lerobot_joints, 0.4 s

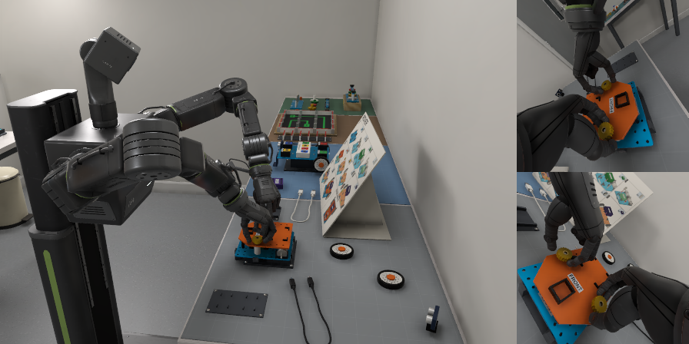R joints 123 28 -128 128 58 -53 97, 448 -51 75, -1 -1 -100, 96 28 -1, 27, tips 12 20 105, 20 59 105, 5 59 105, -8 36 47, -18 35 42. L joints 111 43 -117 120 87 -36 16, 447 55 74, -1 1 -100, -46 89 2, 27, tips 14 -20 104, 20 -60 106, 5 -60 105, -8 -36 47, -18 -35 43. Torso joints 612. Base. Camera 606 -979 645, -15 91 -38, 99 16 -1
{"right_j1.pos": 122.8, "right_j2.pos": 28.1, "right_j3.pos": -128.1, "right_j4.pos": 128.3, "right_j5.pos": 57.7, "right_j6.pos": -52.8, "right_j7.pos": 96.8, "right_grip.pos": 33, "right_thumb_x.pos": 12.4, "right_thumb_y.pos": 19.8, "right_thumb_z.pos": 104.7, "right_index_x.pos": 19.5, "right_index_y.pos": 59.1, "right_index_z.pos": 104.9, "right_middle_x.pos": 4.6, "right_middle_y.pos": 59.4, "right_middle_z.pos": 105.2, "right_ring_x.pos": -8.4, "right_ring_y.pos": 35.7, "right_ring_z.pos": 46.6, "right_little_x.pos": -18.3, "right_little_y.pos": 34.9, "right_little_z.pos": 42.4, "left_j1.pos": 110.6, "left_j2.pos": 42.9, "left_j3.pos": -117.5, "left_j4.pos": 120.1, "left_j5.pos": 86.9, "left_j6.pos": -36.0, "left_j7.pos": 15.9, "left_grip.pos": 33, "left_thumb_x.pos": 13.6, "left_thumb_y.pos": -20.5, "left_thumb_z.pos": 104.3, "left_index_x.pos": 19.7, "left_index_y.pos": -59.8, "left_index_z.pos": 105.9, "left_middle_x.pos": 5.3, "left_middle_y.pos": -60.3, "left_middle_z.pos": 105.0, "left_ring_x.pos": -8.4, "left_ring_y.pos": -35.7, "left_ring_z.pos": 47.1, "left_little_x.pos": -18.1, "left_little_y.pos": -34.9, "left_little_z.pos": 42.7, "t1.pos": 612.5, "forward.pos": 0.0, "left.pos": 0.0, "turn_left.pos": 0.0}

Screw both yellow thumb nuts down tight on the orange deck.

{"right_j1.pos": 120.8, "right_j2.pos": 37.0, "right_j3.pos": -129.8, "right_j4.pos": 120.3, "right_j5.pos": 88.0, "right_j6.pos": -26.6, "right_j7.pos": 22.5, "right_grip.pos": 36, "right_thumb_x.pos": 12.4, "right_thumb_y.pos": 19.2, "right_thumb_z.pos": 104.7, "right_index_x.pos": 19.5, "right_index_y.pos": 60.2, "right_index_z.pos": 105.1, "right_middle_x.pos": 5.6, "right_middle_y.pos": 59.8, "right_middle_z.pos": 105.2, "right_ring_x.pos": -8.4, "right_ring_y.pos": 34.1, "right_ring_z.pos": 51.3, "right_little_x.pos": -18.4, "right_little_y.pos": 33.2, "right_little_z.pos": 47.3, "left_j1.pos": 107.1, "left_j2.pos": 37.4, "left_j3.pos": -111.6, "left_j4.pos": 129.2, "left_j5.pos": 54.8, "left_j6.pos": -64.3, "left_j7.pos": 84.5, "left_grip.pos": 33, "left_thumb_x.pos": 13.7, "left_thumb_y.pos": -20.6, "left_thumb_z.pos": 104.4, "left_index_x.pos": 19.8, "left_index_y.pos": -59.9, "left_index_z.pos": 105.0, "left_middle_x.pos": 5.3, "left_middle_y.pos": -59.0, "left_middle_z.pos": 105.0, "left_ring_x.pos": -8.8, "left_ring_y.pos": -35.2, "left_ring_z.pos": 46.8, "left_little_x.pos": -17.8, "left_little_y.pos": -34.9, "left_little_z.pos": 42.6, "t1.pos": 612.3, "forward.pos": 0.0, "left.pos": 0.0, "turn_left.pos": 0.0}
